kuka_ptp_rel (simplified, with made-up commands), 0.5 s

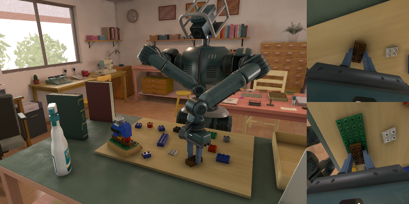R joints 105 -1 -119 108 -83 58 13, 311 45 41, 0 -1 -100, 100 0 0, 31. L joints 97 12 -126 62 -66 64 15, 570 104 35, 0 0 -100, -47 -88 0, 30. Torso joints 490. Base. Camera 1236 281 474, -85 -44 -29, -46 89 -3

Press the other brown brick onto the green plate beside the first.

R: PTP_REL {A1 0.01, A2 0.05, A3 0.02, A4 0.07, A5 -0.04, A6 -0.06, A7 0.03}
R: GRIP(49.7)
L: PTP_REL {A1 3.81, A2 2.35, A3 0.77, A4 5.97, A5 -0.41, A6 1.19, A7 -0.94}
L: GRIP(0.0)
